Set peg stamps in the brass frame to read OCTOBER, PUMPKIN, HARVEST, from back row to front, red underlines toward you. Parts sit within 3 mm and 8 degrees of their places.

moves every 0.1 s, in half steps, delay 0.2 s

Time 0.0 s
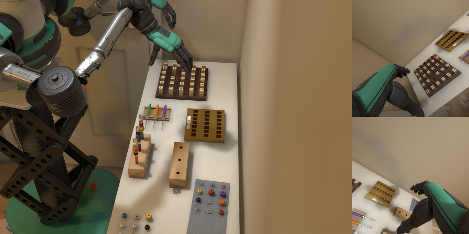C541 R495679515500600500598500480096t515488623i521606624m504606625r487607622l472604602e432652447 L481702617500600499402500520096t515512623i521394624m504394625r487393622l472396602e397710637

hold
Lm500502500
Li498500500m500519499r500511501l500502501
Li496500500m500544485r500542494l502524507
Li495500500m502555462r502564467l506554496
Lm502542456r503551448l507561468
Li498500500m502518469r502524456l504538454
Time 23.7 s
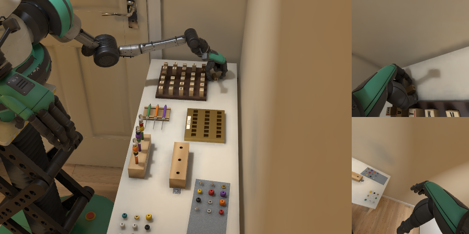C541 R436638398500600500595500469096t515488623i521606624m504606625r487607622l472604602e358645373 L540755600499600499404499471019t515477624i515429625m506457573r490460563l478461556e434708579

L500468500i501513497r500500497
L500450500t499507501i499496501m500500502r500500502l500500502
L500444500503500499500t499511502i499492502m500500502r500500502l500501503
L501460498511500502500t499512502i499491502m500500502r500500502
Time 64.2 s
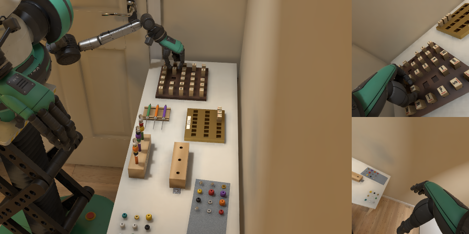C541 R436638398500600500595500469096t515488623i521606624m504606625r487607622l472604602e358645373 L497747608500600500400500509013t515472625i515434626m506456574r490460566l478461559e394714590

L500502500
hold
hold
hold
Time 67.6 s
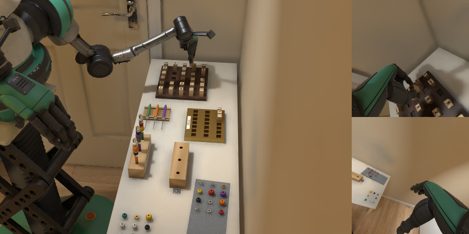C541 R436638398500600500595500469096t515488623i521606624m504606625r487607622l472604602e358645373 L516736606500600500485500401003t515467624i516441626m507456563r490458556l478459551e432713570

hold
hold
hold
L500510500
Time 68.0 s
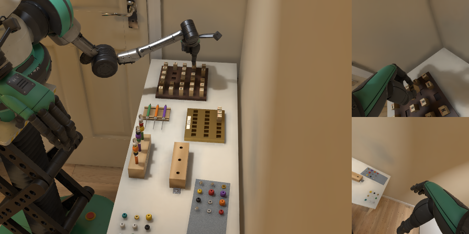C541 R436638398500600500595500469096t515488623i521606624m504606625r487607622l472604602e358645373 L517737606500600500491500400003t515467624i516441626m507456563r490458556l478459551e433713569

L499520502
L499532502
L500536500
L500532500
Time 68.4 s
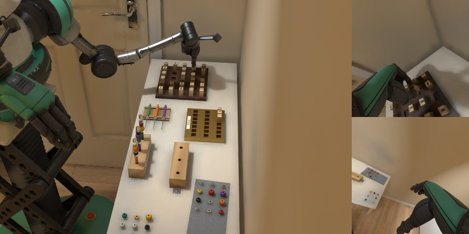C541 R436638398500600500595500469096t515488623i521606624m504606625r487607622l472604602e358645373 L517741606500600500491500400003t515467624i516441626m507456563r490458556l478459551e432713569

L500524500
L500516500
L500514500
hold
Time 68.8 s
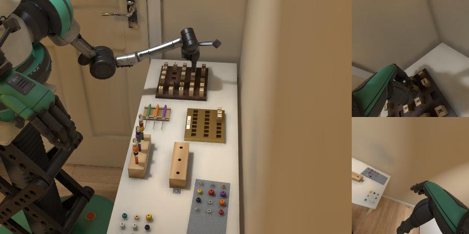C541 R436638398500600500595500469096t515488623i521606624m504606625r487607622l472604602e358645373 L517746606500600500491500400003t515467624i516441626m507456563r490458556l478459551e431714568

hold
hold
Lt502489497i501512496m500499500r500499500l500499500
Lt501496499i501504499m500499500l500499500
Lt500501500i500499500m500501500r500501500l500501500
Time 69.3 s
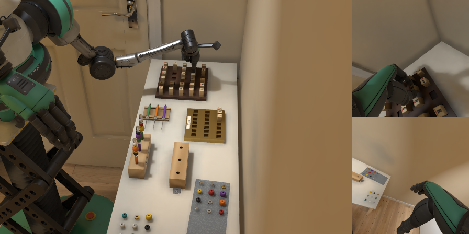C541 R436638398500600500595500469096t515488623i521606624m504606625r487607622l472604602e358645373 L517747606500600500491500400003t515467624i516441626m507456563r490458556l478459551e431714568

Lt500501500m500501500r500501500l500501500
Lt500502500i500498500
Lt500502500i500498500
Lt500504500i500496500
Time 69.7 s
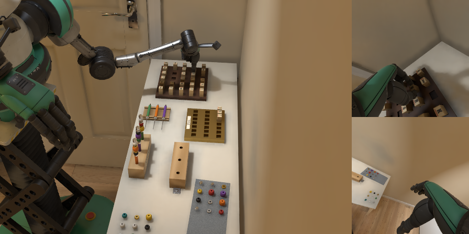C541 R436638398500600500595500469096t515488623i521606624m504606625r487607622l472604602e358645373 L517747606500600500491500400006t515469625i516439626m507456563r490458556l478459551e431714568

Lt500502500m500500502r500500502l501500501
Li499498500m500502504r500500504l501500503
Lt500499500m500501507r500501503l501502504
L500498500i499500499m500500504r500501506l500501505
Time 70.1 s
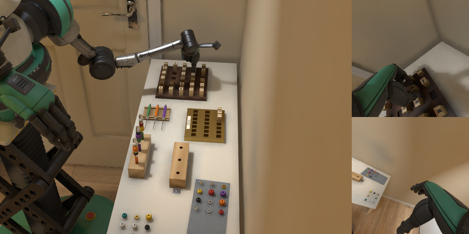C541 R436638398500600500595500469096t515488623i521606624m504606625r487607622l472604602e358645373 L517747606500600500491500400011t515472625i516436626m507456564r490459557l478459552e431714568

L500488500m500500503
L500476500500502500500m500500502r500500504l500500503
L500472500500512500500
L498478499500526500500m500500502r500500502l501500502
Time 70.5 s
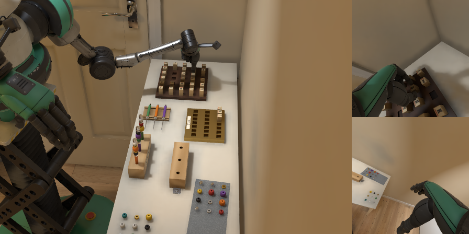C541 R436638398500600500595500469096t515488623i521606624m504606625r487607622l472604602e358645373 L517746606500600500491500400010t515471625i515436625m507457569r491460563l478461557e431714568

L497488501500542500500m499500502
L500494500500554500500m499500502
L500498500500558500500m500500502
L500498500500560500500m500499502e455506538
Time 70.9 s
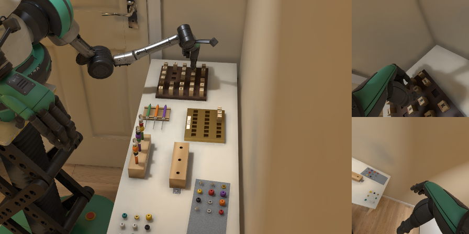C541 R436638398500600500595500469096t515488623i521606624m504606625r487607622l472604602e358645373 L517742606500600500469500405010t515471625i515435625m506458572r491460566l479461559e426716572

L500500500498560499500
L500498500498560499500
L500498500498560499500
L500498500501560498500
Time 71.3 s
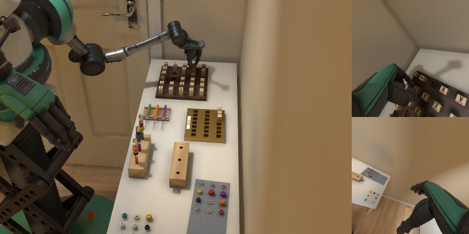C541 R436638398500600500595500469096t515488623i521606624m504606625r487607622l472604602e358645373 L517742606500600500433500426010t515471625i515435625m506457574r491460566l479461559e418716579

L500500500501560498500
L500498500500560500500
L499500502500560500500
L500500500500560500500
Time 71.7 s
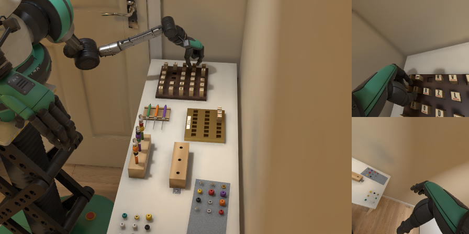C541 R436638398500600500595500469096t515488623i521606624m504606625r487607622l472604602e358645373 L517742606500600501408500461010t515471625i515435625m506457574r491460566l479461559e413714587

L500500500498556499500
L500498500498548499500
L500498500500530500500
hold
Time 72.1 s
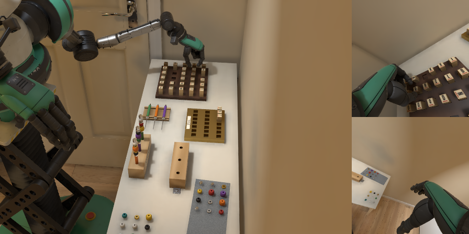C541 R436638398500600500595500469096t515488623i521606624m504606625r487607622l472604602e358645373 L517742606500600500400500500010t515471625i515435625m506457574r491460566l479461559e412709594

hold
L498500499
L498502499
L500508500
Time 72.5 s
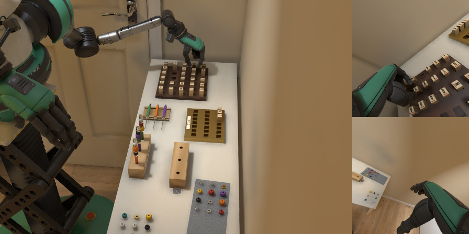C541 R436638398500600500595500469096t515488623i521606624m504606625r487607622l472604602e358645373 L517742606500600501400500509010t515471625i515435625m506457574r491460566l479461559e412709595

L500516500
L500520500
L500520500
L500516500
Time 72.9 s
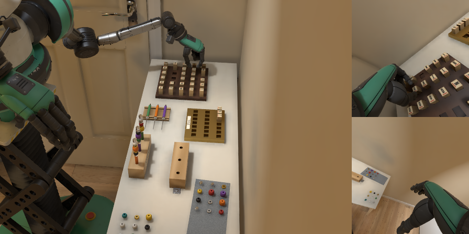C541 R436638398500600500595500469096t515488623i521606624m504606625r487607622l472604602e358645373 L517745606500600500400500509010t515471625i515435625m506457574r491460566l479461559e412709594

L500512500
L500508500
L500506500
hold
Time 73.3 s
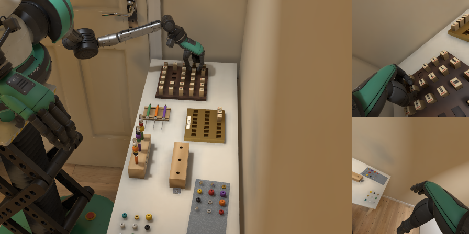C541 R436638398500600500595500469096t515488623i521606624m504606625r487607622l472604602e358645373 L517748606500600500400500509010t515471625i515435625m506457574r491460566l479461559e412710593

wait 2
Lt500494500i500504500
hold
Lt500494500i500505500
Lt500499500
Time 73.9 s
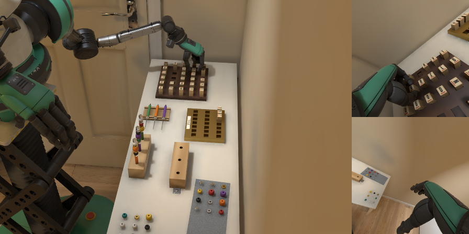C541 R436638398500600500595500469096t515488623i521606624m504606625r487607622l472604602e358645373 L517748606500600500400500509007t515468625i515437625m506457574r491460566l479461559e412710593

Lt501494498i501505498
Lt501489496i502510496m500500497r499500497l500500498
Lt501484494i502513495
Lm500500497r500500497l501500497
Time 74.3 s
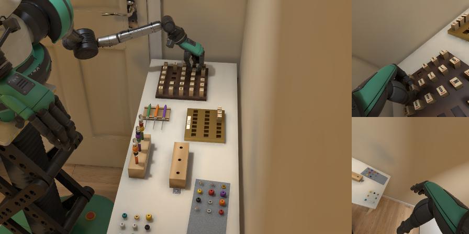C541 R436638398500600500595500469096t515488623i521606624m504606625r487607622l472604602e358645373 L517748606500600500400500509004t515466625i516439625m506457574r491460566l479461559e412710593

L500494500t501486495m500500497r500500497
L500486500m500500497l501499498
L500468500m500500497r500500497l500500498
L500446500
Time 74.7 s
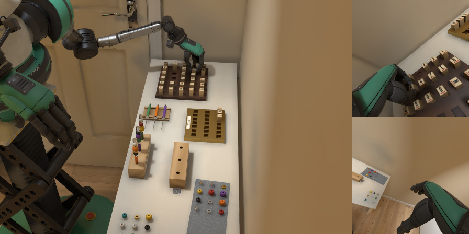C541 R436638398500600500595500469096t515488623i521606624m504606625r487607622l472604602e358645373 L517747606500600500400500509002t515465624i516439625m506456570r490460562l479461556e412709594

L503434488m500500497r500499497l500500498
L509436468
L516450437499500502500t502487496m500500497r500499498l500499498
L526466406
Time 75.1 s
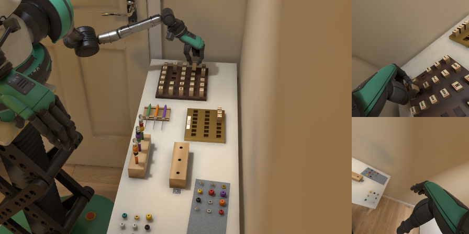C541 R436638398500600500595500469096t515488623i521606624m504606625r487607622l472604602e358645373 L518737604500600501400500509002t515465624i516439625m506456567r490459559l479460554e413708595

L531482383m500499498r500499498l500499498
L532492374
L533498372
L532500374m500499499r499499499l500499500
